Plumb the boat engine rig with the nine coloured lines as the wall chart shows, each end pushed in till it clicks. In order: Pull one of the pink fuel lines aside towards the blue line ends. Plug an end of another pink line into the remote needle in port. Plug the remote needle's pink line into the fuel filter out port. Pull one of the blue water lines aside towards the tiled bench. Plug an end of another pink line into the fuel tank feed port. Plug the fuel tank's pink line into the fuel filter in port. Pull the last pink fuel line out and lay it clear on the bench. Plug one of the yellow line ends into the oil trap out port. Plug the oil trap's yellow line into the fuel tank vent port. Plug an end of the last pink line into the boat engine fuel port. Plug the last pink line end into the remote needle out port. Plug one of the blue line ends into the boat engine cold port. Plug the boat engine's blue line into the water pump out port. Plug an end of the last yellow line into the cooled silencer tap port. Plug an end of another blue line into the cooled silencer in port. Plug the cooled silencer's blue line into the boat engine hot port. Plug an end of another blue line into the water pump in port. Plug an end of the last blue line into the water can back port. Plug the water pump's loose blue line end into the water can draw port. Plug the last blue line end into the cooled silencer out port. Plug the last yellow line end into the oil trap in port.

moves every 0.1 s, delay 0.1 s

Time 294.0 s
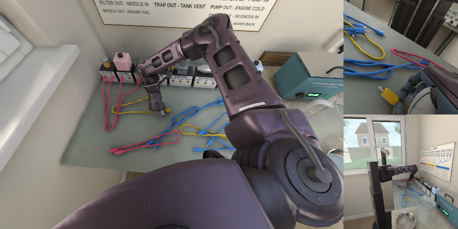C562 R491626323528596500501500400000t515532591i517546593m506538552r491536547l481536542e527547331 E481562

Rt499474514i499533513m498516544r500502538l503494524
Rt497462510i500537507m498545546r498537553l500512543
Rt498469504i501533503m499553529r498556540l493545540
Rt497479499i502521498r499546515l493554519
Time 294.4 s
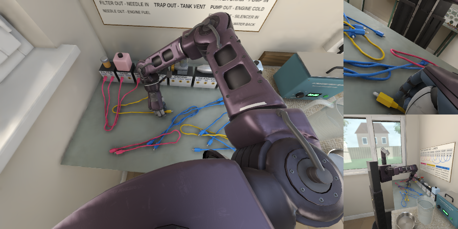C562 R491625324527596500501500400033t515513605i516565607m504552598r491539588l483530569e527546331 E481562

Rt499487497i502507498m500524501r498531501l496540499
Rt500494498i501505499m499515499r498527499l500515496
R500506496i500502499m499510498r497525498l500506497
R497498496i500501500m500501500r497522497l500503498
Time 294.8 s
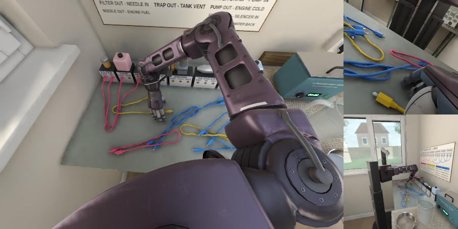C562 R491624324526596499500499400081t513490603i518589604m503592605r492580603l477585587e527546331 E481562

R493488497m500497500r496514496
R488479499m500496501r499501500e490482498
R486478499r500494502e486480497
R490486499r501493502e490485497
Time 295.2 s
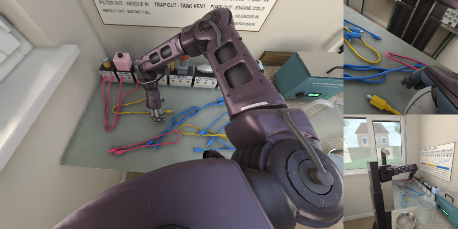C562 R488619323527596500501500400081t513489603i518589604m503591605r489597600l477588586e524541330 E481562

Rr501495501
R499499499
hold
hold
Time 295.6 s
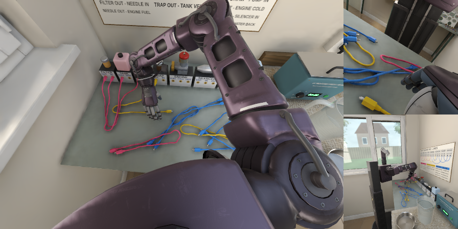C562 R486617323528596500501500400081t513489603i518589604m503590605r490590602l477588586e523539330 E481562

Rm500499500
Ri499500500m500485499r500493501l500499501
Ri497500499m500460487r500472498l500487505
Ri496500499m501454471r501450479l504457499
Rm502467462r502455458l506447477
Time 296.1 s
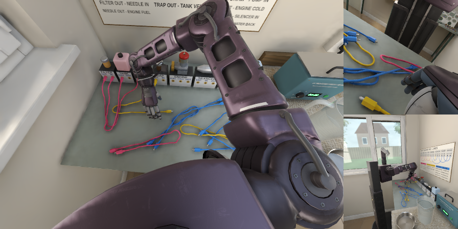C562 R486617323528596500501500400072t513489603i515587605m503559598r490569602l477578590e523539330 E481562

Ri498502499m502486471r502476461l504465461
Rm501496486l501488469
Rm500499495l500501486
Ri500503499r500500496l501501495
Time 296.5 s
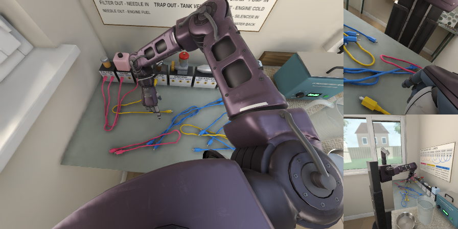C562 R486617323528596500501500400060t513489603i513586605m505537563r491534559l481532554e523539330 E481562

Rt500507501i500495500
Rt500513498i500488492
Rt500515491i500488491r500500499
Rt500513487i500491486
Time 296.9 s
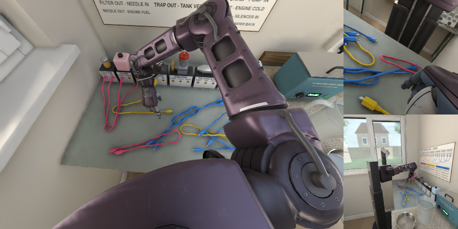C562 R486617323528596500501500400044t513500603i513575604m505537562r491534556l482533550e523539330 E481562

Rt500510489i500492491
Rt500510495i501490496
Rt501511499i501490499
Rt501511500i501489500
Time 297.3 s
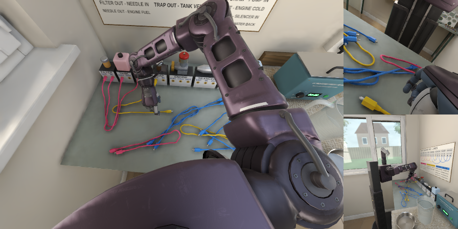C562 R486617323528596500501500400024t513514591i513564592m505537562r491534556l482533550e523539330 E481562

Rt501508500i501495500
Ri501496500
Rt500499499i501496498
Rt499493500i500498500
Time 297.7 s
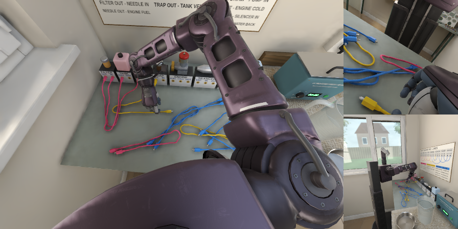C562 R486617323528596500501500400010t514523591i515556592m505536562r491534556l482533550e523539330 E481562

Rt500501500
Rt501506498i501494498m500500499r500500499l500500499
Rt500501500i499500500m501500500l500499500
Rt500503499i500497499m500501500
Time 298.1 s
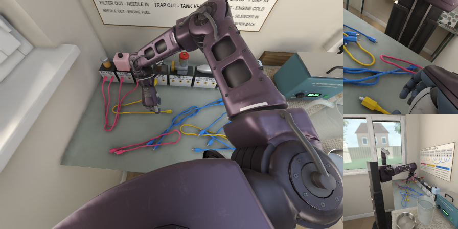C562 R486617323528596500501500400007t514524590i515551591m505536562r491534555l482533550e523539330 E481562

Rt500500501i499503501m500500501
Rt500501500
Rl500501500
Ri500501500
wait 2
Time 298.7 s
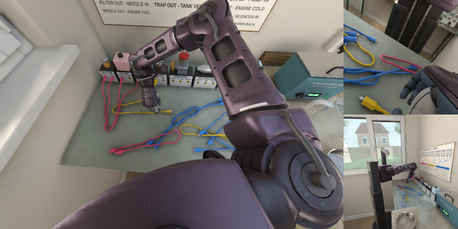C562 R486617323528596500501500400008t514525590i515554591m505536563r491534555l482533550e523539330 E481562

hold
hold
hold
hold
hold
R499499499
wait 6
R502501499500500499500
R509507499500499496500
R516514499500498493500
R518517499500497491500e494506499
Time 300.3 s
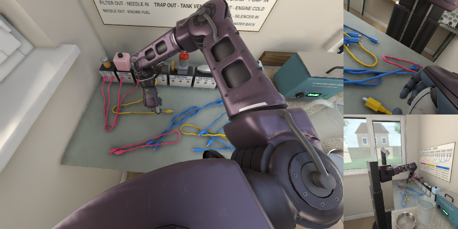C562 R490620323532595500502500400008t514525590i515554591m505536563r491534555l482533550e523541330 E481562

R517517500501497492500e493506499
R512516499501498494500
R507515499501499496500
R503512499
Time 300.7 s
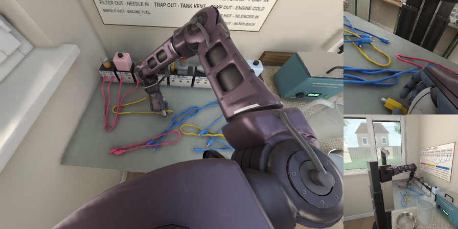C562 R495626323540591502505500400008t514525590i515554591m505536563r491534555l482533550e520544330 E481562

R500510499
R500506499500500500500
R499502499
hold
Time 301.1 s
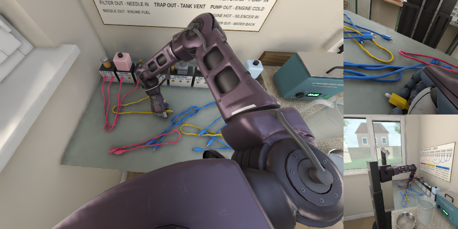C562 R495628324541591502505500400008t515525590i515554591m505536562r491534555l482533550e520546330 E481562

hold
Rt499504501i500496501
hold
R500503499i500496501
Rt500499500i500499500
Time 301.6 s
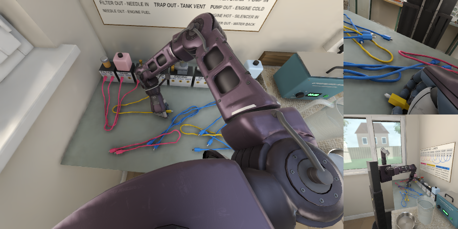C562 R495628324541591502505500400005t515527591i515552592m505536563r491534555l482533550e520546330 E481562

Rt501508496i502491496m500500498r500500499l500500499
R500503500t501517491i503484490m500500497r500500497l500500498
Rt502521487i504482487l501500498
Rt502520488i503484489m500500497l501501498
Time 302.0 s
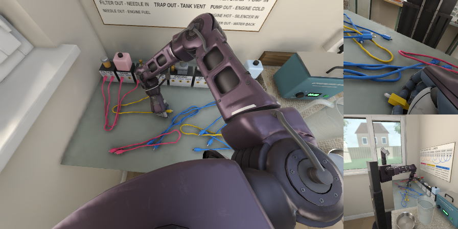C562 R495629324541591502505500400002t516528589i516548590m505537560r491534553l482533549e520546330 E481562

Rt502521488i503483489r500500498l501501498
Rt502520489m500500497r500500498
Rr500500498l500500498
Rm500500497r500500498l500500498
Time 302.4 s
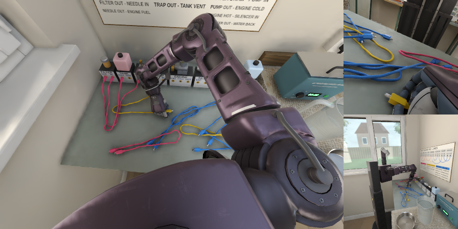C562 R495629324541591502505500400001t515529589i516549590m505537556r492534550l482534546e520546330 E481562

hold
Rm500500498r500501498l500500498
hold
R500497498
R500492498m500501499r500501499l500501499
R499484499
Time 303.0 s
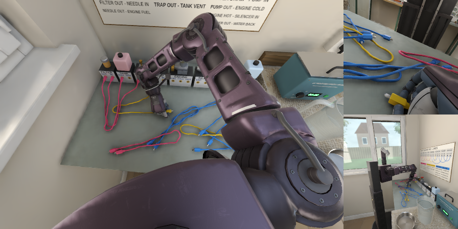C562 R496628323541591502505500400001t515529589i516549590m505537554r492535548l482534543e520546330 E481562

R499477499t502516491i503486491m500501499r500501499e501479499
R499471499t502511495i502490495m500501498r500501499l500501499e498471497
R499471499t502508496i502492496e497471496
R499481499i501492496e498482497
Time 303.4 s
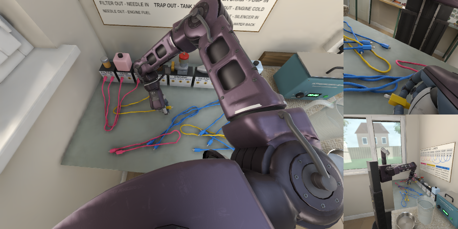C562 R495618323540591502505500400002t514529590i518549591m505538552r492536547l481536542e520535329 E481562

Rt502509495m500500501
hold
R500500499
hold
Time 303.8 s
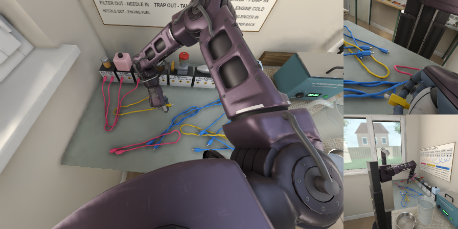C562 R495616323541591502505500400003t515528590i516549591m505538552r492536547l481536542e520534329 E481562

R496485500503494500500e493484495
R489462503508485500500e481459485
R483446505511478501500e474441474
R480441506513475502500e474439467
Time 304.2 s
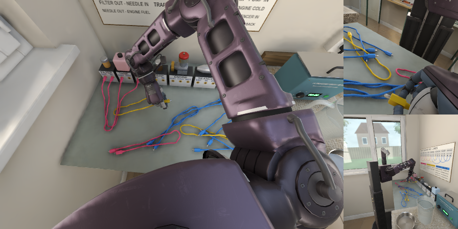C562 R492604325538591517522509403003t515528590i516549591m505538553r492536547l481536542e514520323 E481562

R476448511513473503500e476451466
R470459517513471504500e479467471
R461474522513471506500t502511495l500499501e482486482
R454488526513471508500t502510495e485502494
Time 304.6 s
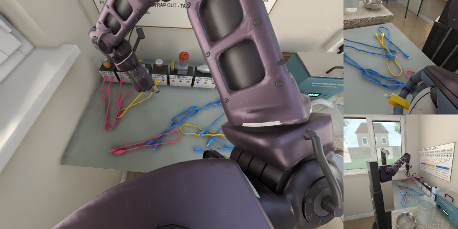C562 R482587332524588542552525418003t515528590i516549591m505538553r492536547l481536542e507507314 E481562

R452500528512471509500t502511495e489516505
R453509528511472510500t502513493i501489494e493525512
R460517525509475510500t503515492i502488493l501500500e498529515
R467525521507478510500t503517490i500485491e501532517
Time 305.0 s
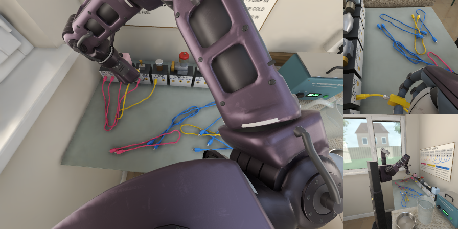C562 R463587343493581558574543448002t514529590i520548591m505538553r492536547l481535543e503511314 E481562

R474530517505482509500t505519488i500484489e503534517
R480533512504485508500t505520487i503482488e505537517
R484534510503488507500e504534513
R487535509503489506500e502532510
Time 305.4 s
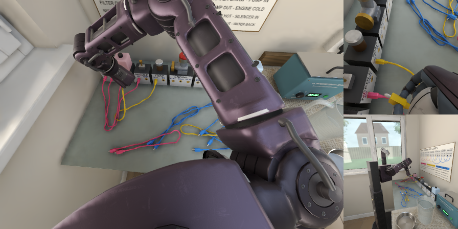C562 R451600350469575559578555472002t516529589i515549591m505538553r492536547l482535543e503527321 E481562

R487535509502489506500e501529507
R487534508502489506500e501526505
R487533508502489506500e500527504
R486533508502488506500e502531504
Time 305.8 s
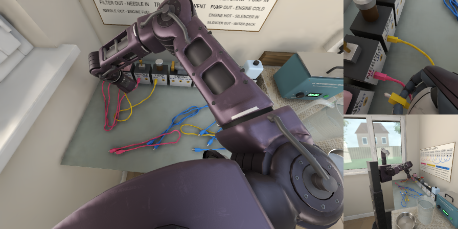C562 R445614354454570555577562485001t516529589i516549591m505538553r492536547l482535543e503539323 E481562

R489525506501491505500e502526503
R495513502t502521487i505480486e502515502
Rt501519489i504482488e502505501
R500500499t502520488i504480487
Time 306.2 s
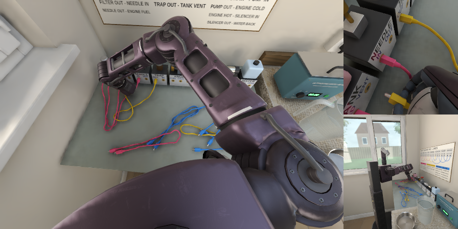C562 R442621356447567551575565492001t515530589i515549591m505538553r492536547l482535543e503546324 E481562

Rt503521487i505480486
R499500501
R499501506501499500500t503520488i504481487
R499503512t503521487
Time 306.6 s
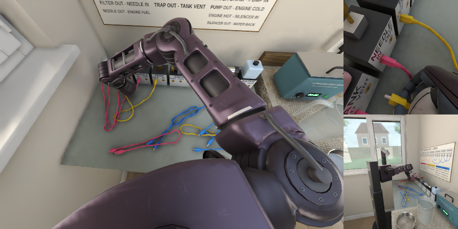C562 R442621356447567551575565492001t514530589i515549591m505538553r492536547l482535543e504546324 E481562

R500502515t503519489i504482488
R501500515t504521487i505480486
R502499510t505522486
R502499505501499500500
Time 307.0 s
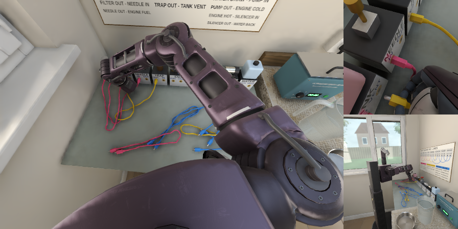C562 R442622361447567551575565492001t513530589i515549591m505538553r492536547l482535543e503548324 E481562

hold
hold
R503498504498503500500
R504497506496505500500
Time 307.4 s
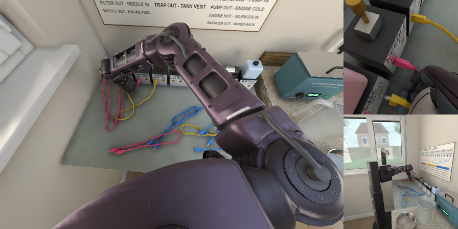C562 R442621362447567552575566491001t513530589i515549591m505538553r492536547l482535543e503548324 E481562

R504498506497504500500
R502499504
R501497504499501500500
R501496505
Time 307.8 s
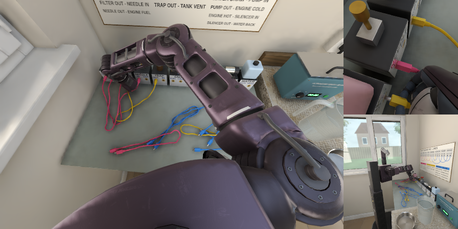C562 R443621363449569552575565486001t513530589i515549591m505538553r492536547l482535543e503549324 E481562

hold
R501497503
hold
hold
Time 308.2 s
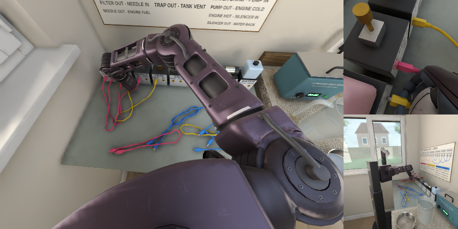C562 R443621364449570551574565485001t512530589i515549591m505538553r492536547l482535543e504549325 E481562

hold
R501497505500501500500
R501497507499502500500
R501496509499502500500
R501496510499502501500i505479485
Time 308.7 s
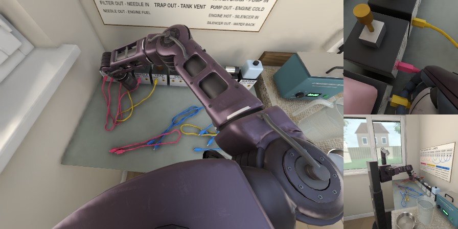C562 R443621365450570551574565484001t512531589i515549591m505538553r492536547l482535543e503549325 E481562

R502497511
R502497512501501500500
R501498510504503499500
R501498508508505498500e496504498
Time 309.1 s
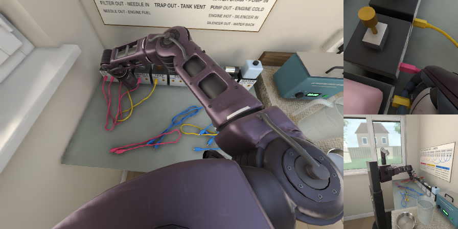C562 R443620366451571551573565481000t510531589i515549592m505538553r492536547l482535543e503550325 E481562

Re498504499
R501498505504502499500
hold
R502498505501501500500
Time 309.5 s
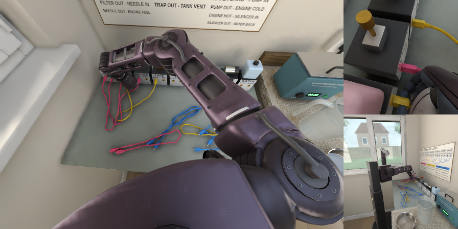C562 R444620367454568557574565482000t510531589i515549592m505538553r492536547l482535543e502551324 E481562

hold
R501498504t507518489i504480486m500499501r500500501
R501499502t506510495i503489493m500499504r500498502l500500501e501504501
R501499502501499500500t505498500i500500498m500499507r500498505l500499504
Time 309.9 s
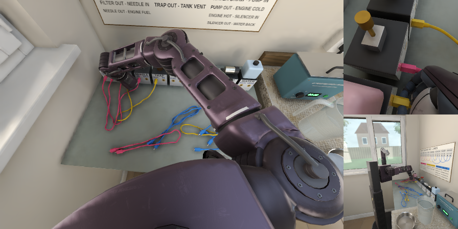C562 R444620367455568558574565481000t510531589i515549592m505538553r492536547l482535543e502551324 E481562

Rt504494501i497504499m500500505r500499508l501498506
R505494502i495504499r500500507
R505490493t501495502i497503500m500500504r500500505l500499504
R507484484t500498501r499500504
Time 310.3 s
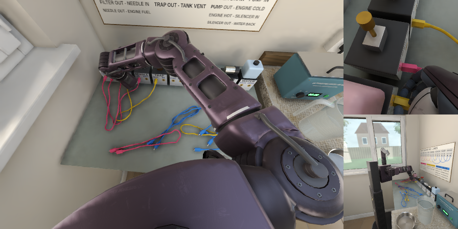C562 R444619366454568558574565482007t515526590i515553592m505537559r492534555l482533549e503550324 E481562

R507480476m500500502r500500501
R505479469t500501500i499501499m500500501r500500499
R500480461e498470498
R497485466i500499500e493471495
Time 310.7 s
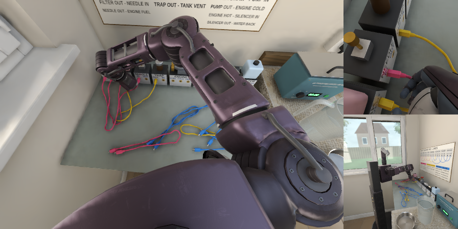C562 R446613359454567558574565482009t515525591i514555592m505537562r492534556l482533551e507544326 E481562

R497492480500500499500
R499498493
hold
hold
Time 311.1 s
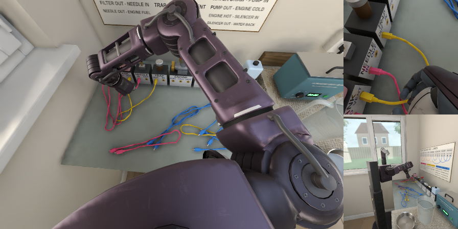C562 R445609350454568558574565483007t515525591i515554592m505537562r492534556l482533551e505537324 E481562

B499500501
B493500509
B482501523
B470501540
